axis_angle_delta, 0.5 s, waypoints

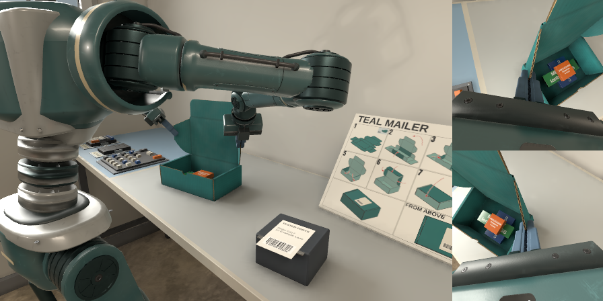R 484 -149 169, 49 41 -77, 64 -77 0, 2. L 484 147 169, 49 -41 -76, -65 -76 -1, 2. Base. Camera -274 -650 422, 77 57 -29, 59 -81 -2

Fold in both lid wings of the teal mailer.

right position: -1.1 3.1 0.0; rotation: 0.00 -0.01 -1.00 31.9; gripper: 0.0
left position: -1.0 -2.9 -0.1; rotation: -0.02 -0.01 1.00 32.0; gripper: 0.0
base: 0.0 0.0 0.0
